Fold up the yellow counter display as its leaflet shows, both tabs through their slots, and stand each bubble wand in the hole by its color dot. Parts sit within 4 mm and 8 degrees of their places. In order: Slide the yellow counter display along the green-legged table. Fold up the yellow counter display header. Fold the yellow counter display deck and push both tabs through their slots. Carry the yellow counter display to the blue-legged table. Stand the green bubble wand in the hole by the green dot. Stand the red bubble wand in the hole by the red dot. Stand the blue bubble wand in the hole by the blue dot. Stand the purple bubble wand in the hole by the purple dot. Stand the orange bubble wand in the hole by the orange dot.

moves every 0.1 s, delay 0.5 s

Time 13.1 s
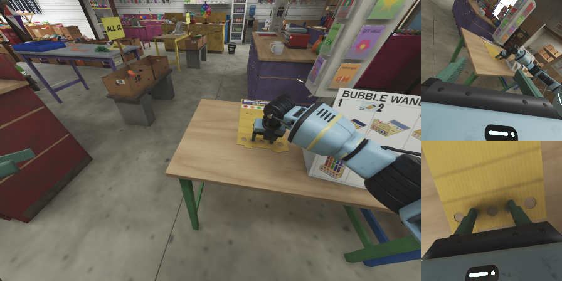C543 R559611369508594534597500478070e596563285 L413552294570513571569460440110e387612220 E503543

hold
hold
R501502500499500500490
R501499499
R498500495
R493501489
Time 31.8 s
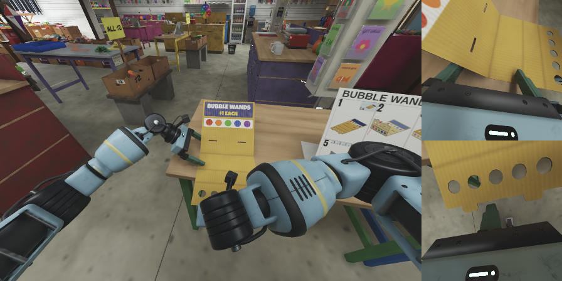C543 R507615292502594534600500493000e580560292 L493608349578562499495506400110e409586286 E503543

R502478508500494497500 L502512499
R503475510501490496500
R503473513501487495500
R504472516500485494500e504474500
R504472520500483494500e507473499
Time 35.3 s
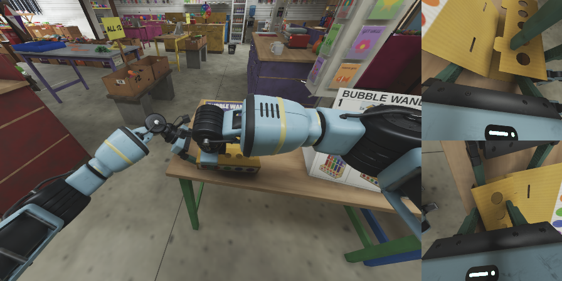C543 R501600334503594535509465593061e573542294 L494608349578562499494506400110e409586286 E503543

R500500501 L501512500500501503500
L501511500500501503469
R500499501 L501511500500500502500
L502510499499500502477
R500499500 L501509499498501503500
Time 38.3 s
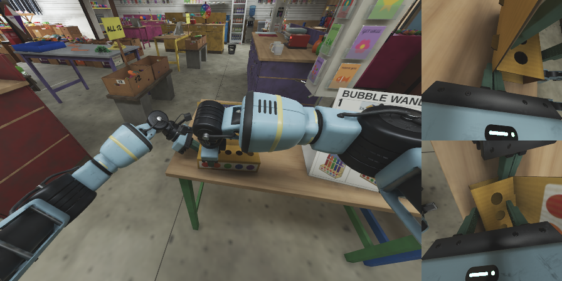C543 R501600338503594534509466594062e572542294 L494609351577563494493499400001e412584288 E503543

hold
R500498498499500500504 L500503499
R500493497499501500505 L500501499500500502517
R503484493499504501500 L500499499
R504479489500508503500 L498496499
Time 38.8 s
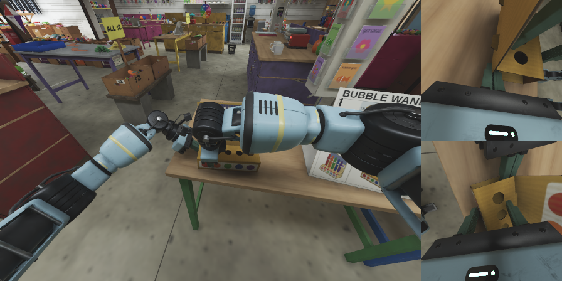C543 R501599336503594535509465593062e572541294 L494609350577563494493500400001e412584288 E503543

R505483491502512506500 L489489501500500500493
R504489494503514507500 L478483502
R504492496503515508500 L475478502500500500508
R504493497504515508500 L477473502500501500513
R507495497504515508500 L478470502
R508495498504515508500 L478469502
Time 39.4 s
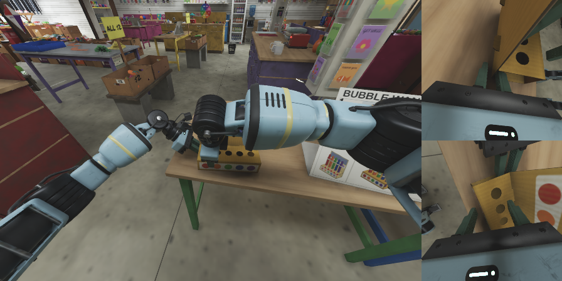C543 R502595334503594534514466593067e574538293 L494608350576564494493499400018e412583288 E503543

R508495498504515509500 L479471501500499501500
R509495498504515509500 L481475499499497501500
R509496498504515508500 L482480494499492501500
R509497499504515508503 L479485490499486502500
R508497500504515508500 L476489483498484503500
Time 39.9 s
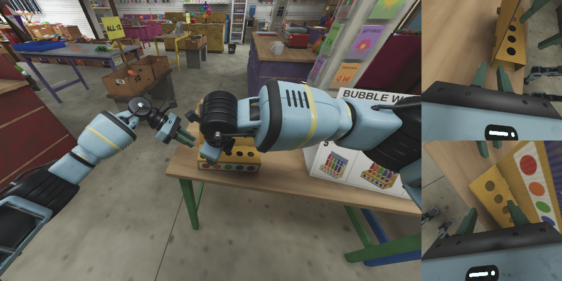C543 R505589331500592540546464581067e580538292 L481595351577564494493499400024e404577288 E503543

R508498500504515508500e509500497 L474490478498483503500
R508499501504515508500 L476491478498483502500
R507498502504515508500 L478492480498483502500
R506499503504515508500 L479494482498483503500
R506500505505515508500 L478493482498484503500
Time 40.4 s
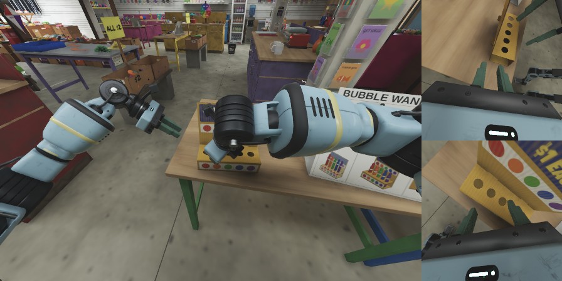C543 R510586330498588548573469561070e587540291 L470582349575566503505498400024e393573284 E503543

R505501506504515508500 L478493481498484503500
R504502507504515508500 L478493481498483503503
R503502510504515509500 L478494481498483502500
R502503512504515509500 L478494481499483502500
R502504513504515508500 L478493481499483503500
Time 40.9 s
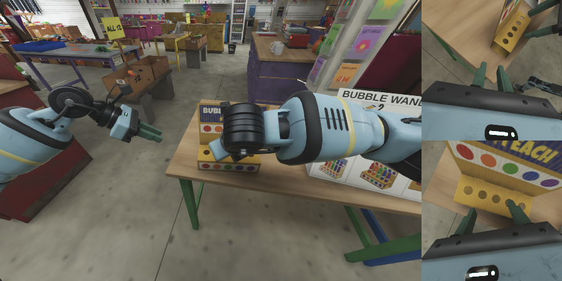C543 R514586331499583555591478535070e590542290 L457578337567570525538496408024e375570269 E503543

R502505514504514507500 L478493480498483503500
R501506510503509505500 L478494480498483503500
R500506505502504502500 L477493480498483503500
R500505502 L477493480498483503500
R500505501500500500500 L478493480498484503500
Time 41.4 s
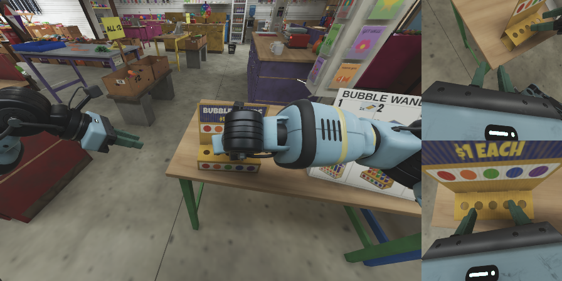C543 R516587335503579561600493505070e590546290 L445574327553573543566496425027e363562254 E503543

R500504500 L480494482498485502500
L484495485499488502500
L488497490499492501500
L493498494499495501500
L497499497
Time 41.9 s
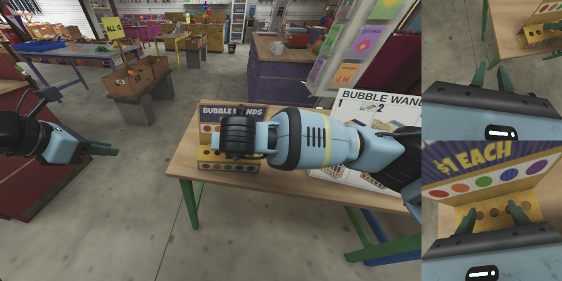C543 R517590340506576564600500490070e589550290 L432570315533577555587498450027e356551241 E503543

L499500499500499500500
L500501500
R500500500
hold
hold
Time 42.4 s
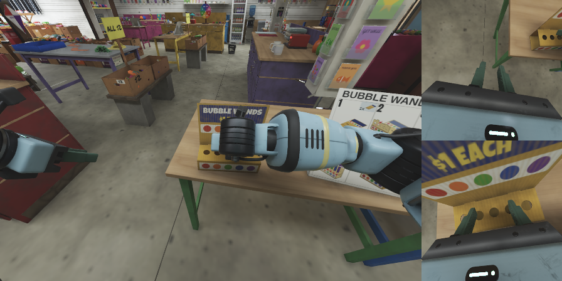C543 R517591340506576564600500490070e589551290 L425568308519579559595500469027e354544233 E503543

hold
R500500499
hold
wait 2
R500507500
R501513499500499500500e503504499
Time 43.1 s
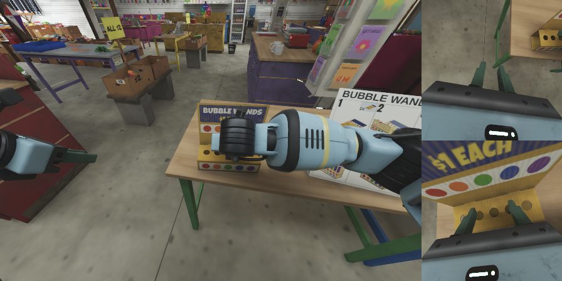C543 R517591340506576564600500490070e589551290 L424568308519579559595500469027e354544232 E503543

R501514499e503503499
R500510500
R499507500
R500505500
L500500500
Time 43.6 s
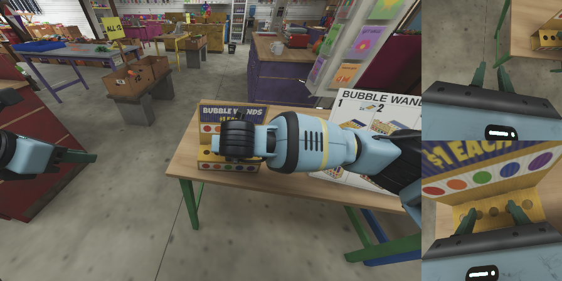C543 R517593340506577564600500491070e589551290 L424568308519579559595500469027e354544232 E503543

hold
R500500500500500500479
hold
hold
hold
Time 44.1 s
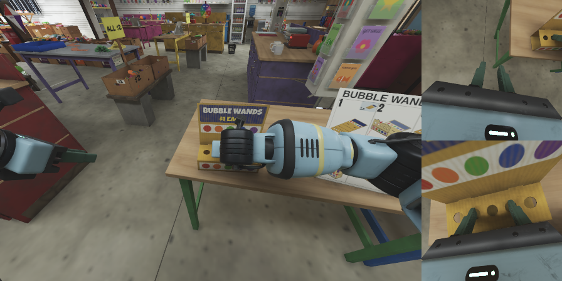C543 R517597339506576564600500491070e589553290 L424567308519579559595500469027e354544232 E503543

hold
hold
R500498499499499500492
R500494499
R500486500500500500500
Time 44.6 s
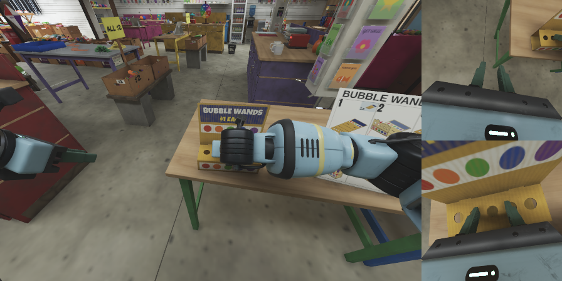C543 R517597340506576564600500491055e589553290 L424567308519579559595500469027e354544232 E503543

R500480500
R499474500
R500471500
R500468501
R500468500
R500466500
R500467500e497480500
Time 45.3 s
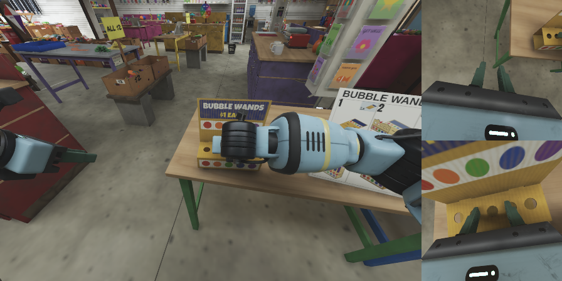C543 R517591339505577564600500492055e589550290 L424567308519579559595500469027e354544232 E503543

R500472500e499480499
R500476501e499485499
R501483501
R501491500
R500496500
